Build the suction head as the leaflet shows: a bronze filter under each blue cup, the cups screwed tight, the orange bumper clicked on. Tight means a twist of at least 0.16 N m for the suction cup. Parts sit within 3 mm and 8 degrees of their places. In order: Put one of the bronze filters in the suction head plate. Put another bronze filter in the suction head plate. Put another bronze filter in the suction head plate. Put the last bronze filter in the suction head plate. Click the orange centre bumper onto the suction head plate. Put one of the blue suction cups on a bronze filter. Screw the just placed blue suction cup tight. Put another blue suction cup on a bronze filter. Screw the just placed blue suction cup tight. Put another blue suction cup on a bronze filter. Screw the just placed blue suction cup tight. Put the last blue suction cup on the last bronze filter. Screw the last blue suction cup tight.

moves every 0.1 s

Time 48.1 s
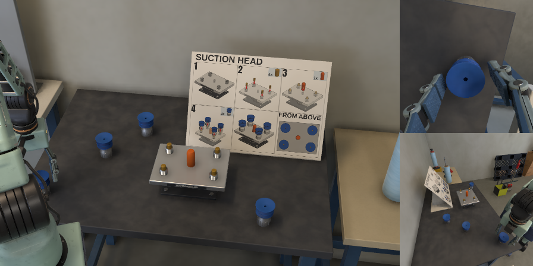C540 R389761514500600500404500473068e391617469

hold
R500500500500500500460
R500500500500500500460
R500500500500500500460
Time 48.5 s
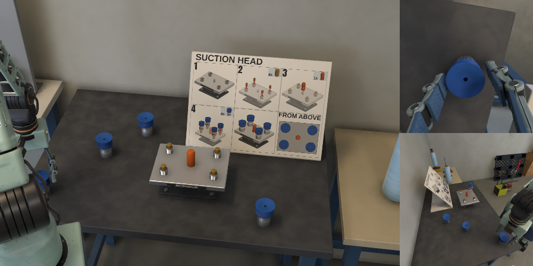C540 R389762514499600500404500473061e391617469

R500500500500500500460
R500500500500500500460
R500500500500500500490
R500500500500500500490
R500500500500500500490
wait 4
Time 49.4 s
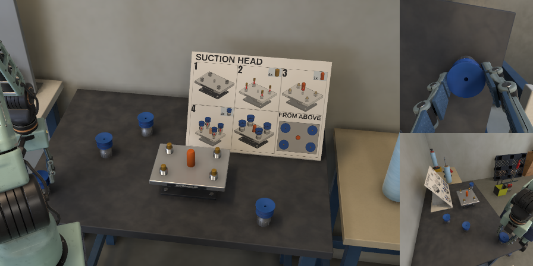C540 R389761514499600500404500473049e391617469

R510490500500493500500
R522480501500484500500
R538475501500472500500e528484488
R550475501500461500500e536485488
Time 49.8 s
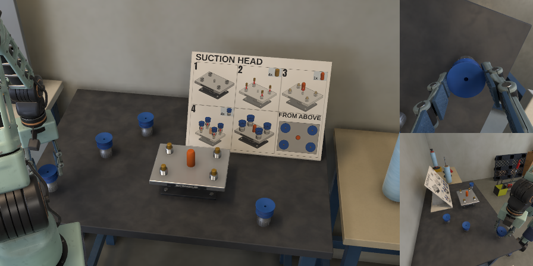C540 R399754515500600501413500450049e399612465

R557477501499456500500
R560478501499455500500
R558479502500455500500
R558480502500455500500
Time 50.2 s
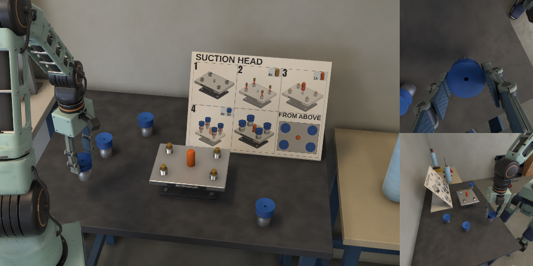C540 R425744515499600500464500407049e417607459

R558481502500455499500
R559481502500454499500
R558481502500455500500
R559482502500455500500
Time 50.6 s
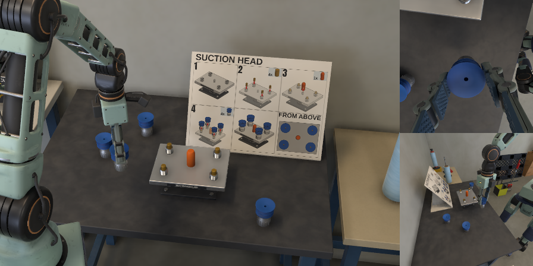C540 R448737515500600500524500403049e430606455

R559486502500456500500
R556491502500458500500
R542502501500466500500e528509500
R524510500500477499500e533510495
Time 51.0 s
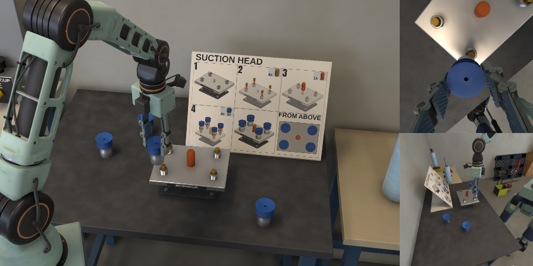C540 R475732516499600500581501441049e443609454

R510508501501488499500e524506493
R504502501e509502496
hold
hold
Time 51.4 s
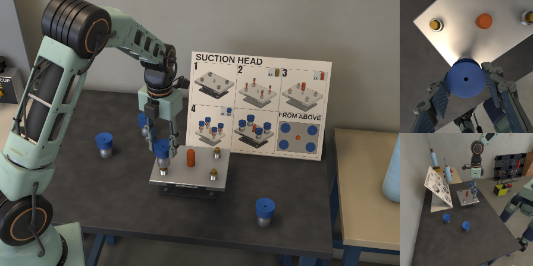C540 R477734516500600500586500450049e449611452

hold
R499502499
R499504498e504501499
R499505498e506502498
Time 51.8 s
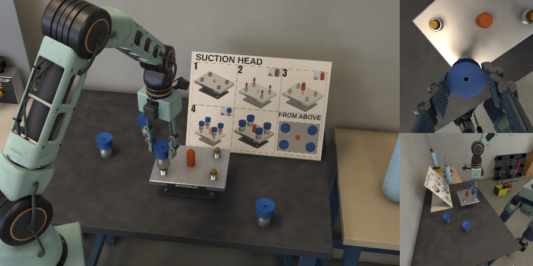C540 R477735515500600500586500450049e450611452

R500505499e506502499
R499505500e506503500
R500505500e506503500
R500505500e506503499
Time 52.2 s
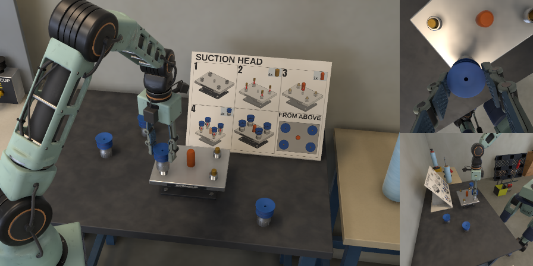C540 R477737515500600500586500449049e452612451

R500505500e507503499
R500505500e506503500
R500505500e506503500
R500505500e506503500
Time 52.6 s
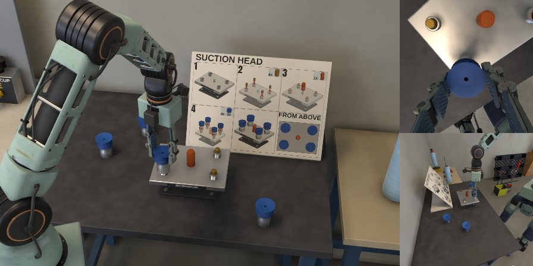C540 R477740515500600500586500449049e455614451

R500505499e506503500
R500505500e507504499
R500505500e506504500
R500500500
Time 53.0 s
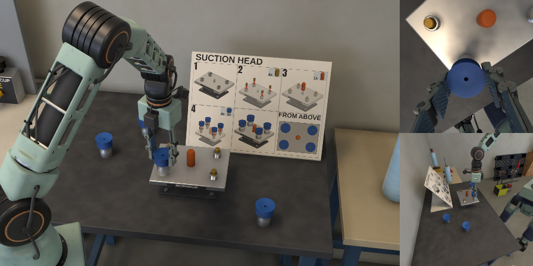C540 R477741515500600500586500449049e458615451

hold
hold
hold
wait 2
R500500500500524500500
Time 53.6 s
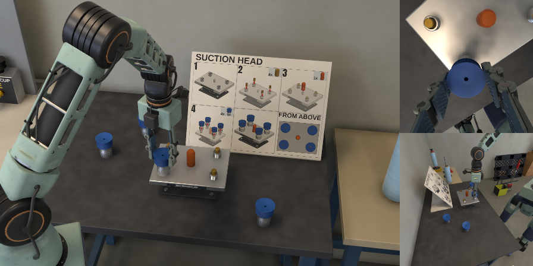C540 R477741515500600500586500449049e458615451

R500501500500549500500
R500501500500558500500
R501501500500559500500
R501501499500559499500
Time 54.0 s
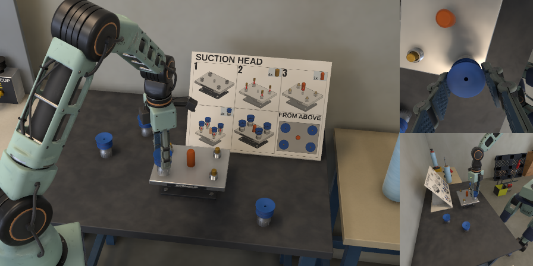C540 R477741515500600501522501402049e452613454

R501500499499558499500
R501500499499559500500
R501500499500559500500
R501500498499558499500
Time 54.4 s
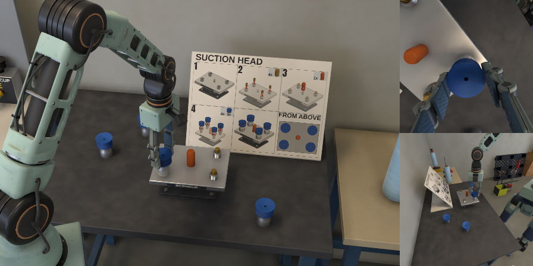C540 R477741516500600501438500422049e445612458

R501500498499559499500
R501500498500558500500
R501500498500558500500
R501500497499558499500
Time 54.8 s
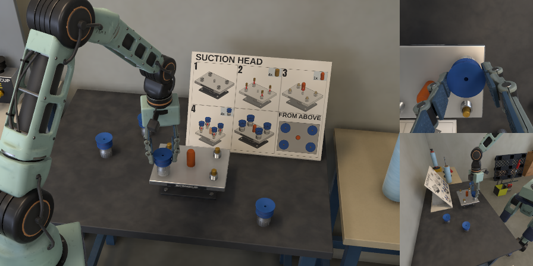C540 R477741516500600501400500500049e440613462

R500500497499559499500
R500500497499559499500
R500500497499558499500
R500500497499558499500
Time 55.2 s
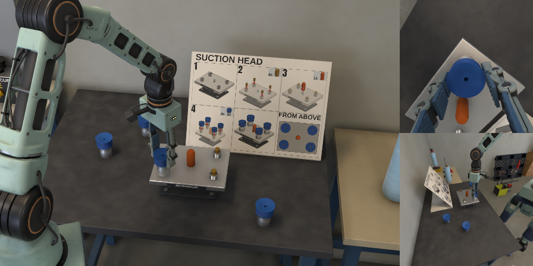C540 R477742516500600501438499578049e434613466

R500500498499558499500
R500500498499559499500
R500500498499559500500
R500500498499559500500
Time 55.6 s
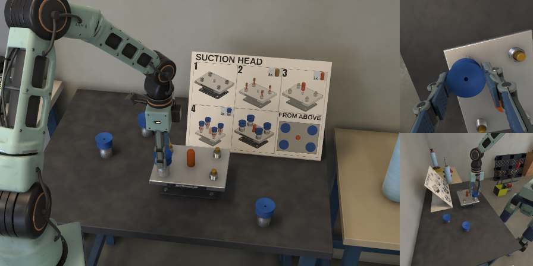C540 R477742515500600501522499597049e427615470

R500500498499558500500
R500499499499558500500
R500499499499558500500
R500499499499559500500
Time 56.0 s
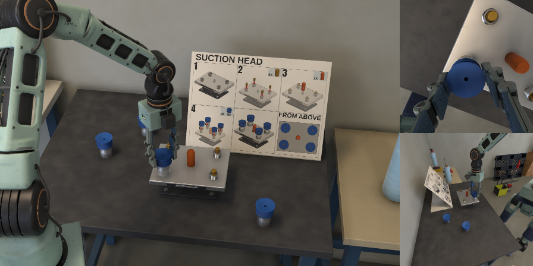C540 R477742515500600501590500543049e420618475

R500499499499558500500
R501499499500558500500
R501499500500554499500
R501499500500534499500
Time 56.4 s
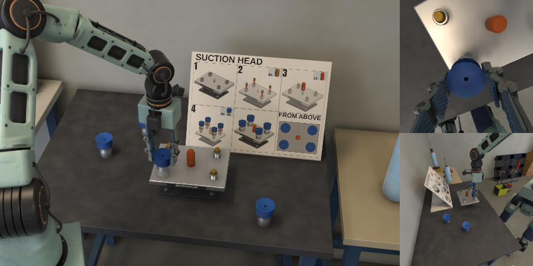C540 R477742515500600501591501459049e412623481

R502499499500511500500
hold
hold
R502499499500504499500
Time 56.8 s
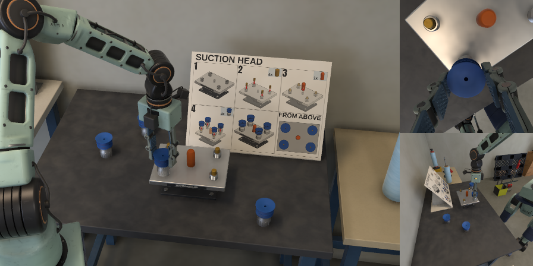C540 R477742515500600501586501449049e412624481

R502499499500509499500
R502499499499511500500
R502499499499512500500
R502499499500512499500
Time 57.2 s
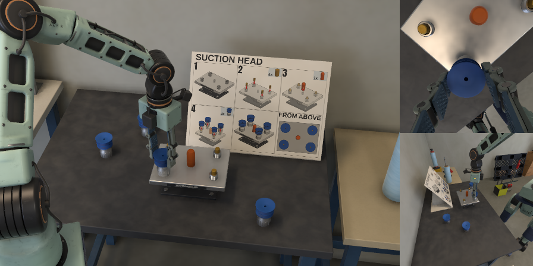C540 R477742515499600500578501438049e410625483

R502499499500510499500
R502499499500506499500
hold
hold
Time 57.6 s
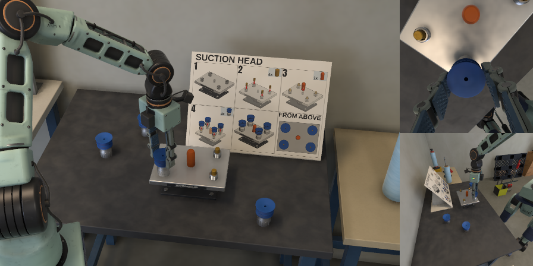C540 R477742515500600501570501428049e409626483

R500500500500500500500
hold
hold
hold
R500500500500499500514
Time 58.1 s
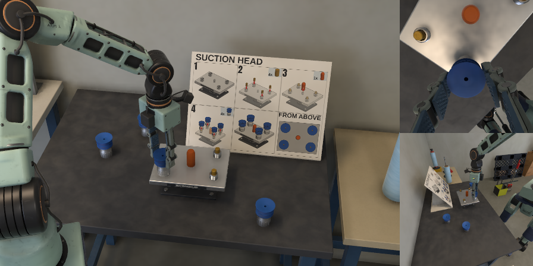C540 R477742515500600501570501428049e409626483

R500500500500500500512
R500500500500500500500
hold
R500500500500499500500
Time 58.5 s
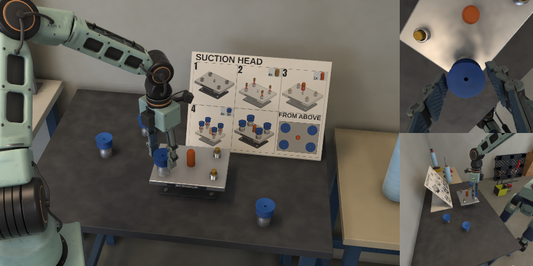C540 R477742515500600501570501428061e409626483

R501500499500488500500
R501499499499474500500
R501499500499467500500
R501499501500467500460
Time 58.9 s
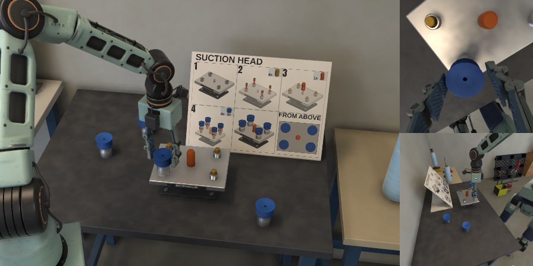C540 R477742515500600500592500460061e412624481

R500500500500478500460
R500500499500492500460
R501500499500499500460
R501500499500500500490
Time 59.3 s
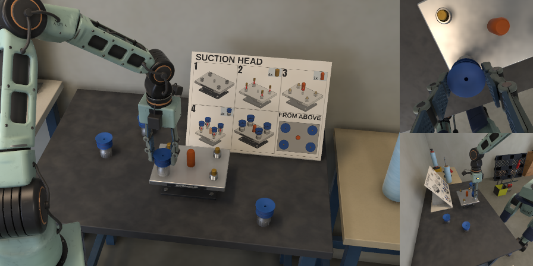C540 R477742515500600500596500473049e414622480

R501500499500500500490
R501500499500501500490
R501500499500505500500
R501500499500511500500
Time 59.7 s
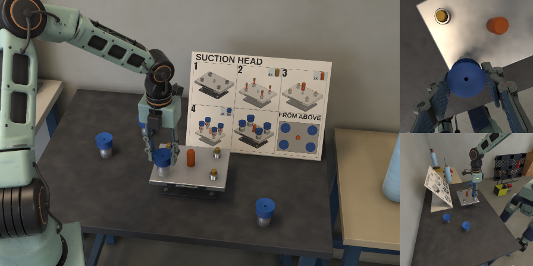C540 R477742515500600500595500469049e413622480

R501500499500514500500
R501500499500514500500
R501500499500510500500
hold
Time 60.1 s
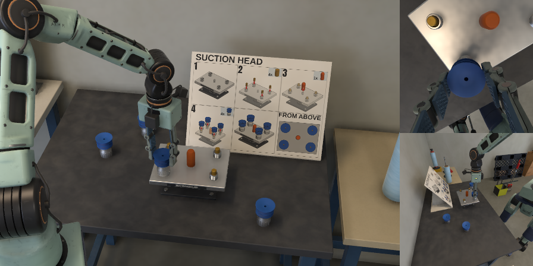C540 R477742515500600500589500455049e412623481

hold
R501500499500507500500
R501500499500513500500
R501500499500514499500
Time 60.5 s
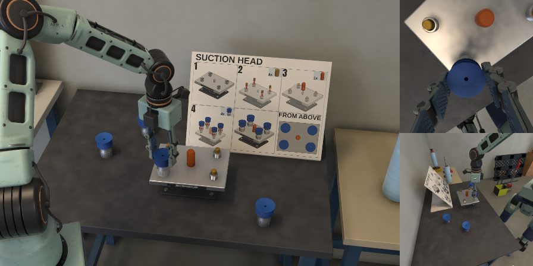C540 R477742515500600500583500445049e411624482

R501500499500513499500
R502500499500509500500
hold
hold
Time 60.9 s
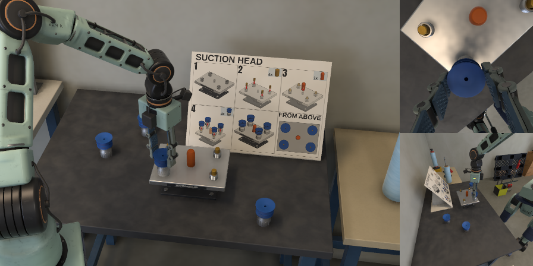C540 R477742515500600500578500437049e410625482

R501500499500506500500
R501500499500512500500
R501500499500514500500
R502500499500513499500
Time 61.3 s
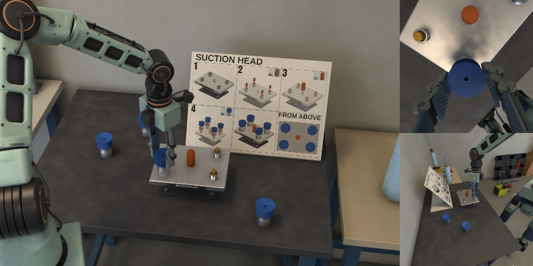C540 R477742515500600500569500427049e409626483

R502500499500509499500
hold
hold
R500500500500500500500
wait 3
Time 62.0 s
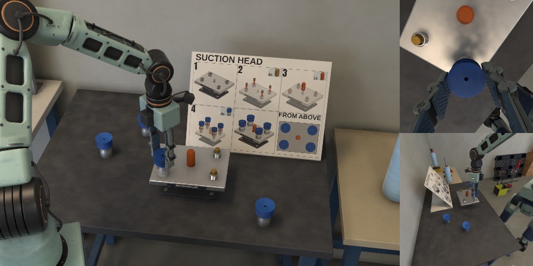C540 R477742515500600500563500422049e409626484

R501500500500500500515
R500500500500500500512
R500500500
hold
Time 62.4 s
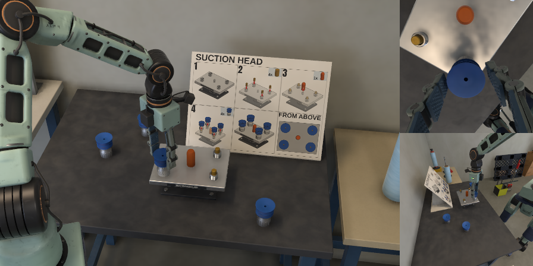C540 R477742515500600500563500422062e409626484

R500500500500499500500
R500500500500489500500
R501500499500475500500
R501500499500468500500
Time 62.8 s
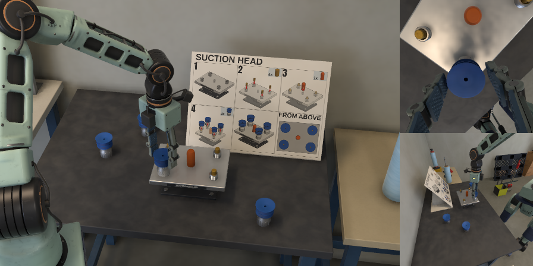C540 R477742515500600500572500431062e410625482

R500500499500467500460
R500500500500478500460
R500500500500491500460
R500500500500498500460
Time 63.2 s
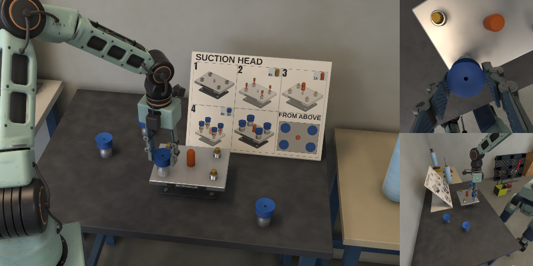C540 R477742515500600500594500465050e413622480

R502500500500501500490
R501500500500501500490
R501500500500501500490
R501500500500504500500
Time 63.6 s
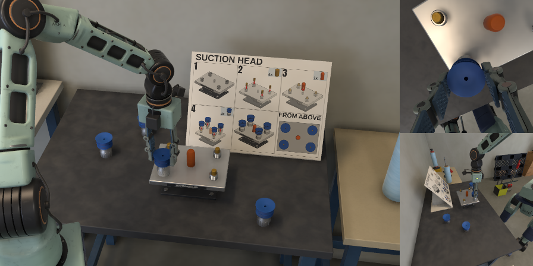C540 R477742515500600500593500464049e413622480

R502500500500508500500
R502500500500510500500
R502500500500510500500
R502500500500510500500
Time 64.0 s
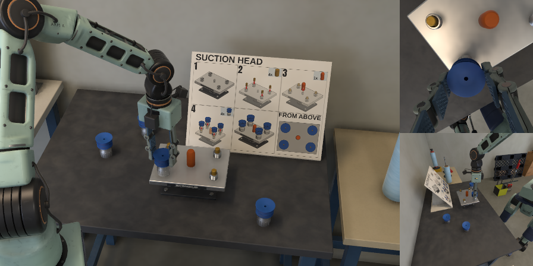C540 R477742515500600500589500454049e412623481

R502500500500510500500
R502500500500507500500
hold
hold
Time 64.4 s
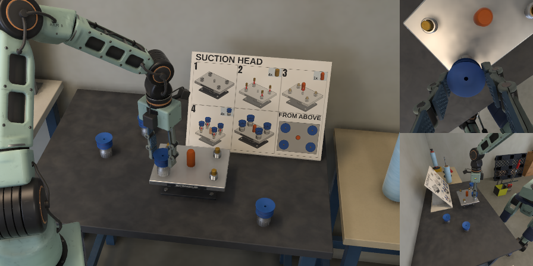C540 R477742515500600500583500445049e411624482

R502500499500505500500
R502500499500509500500
R502500499500510500500
R502500499500510500500
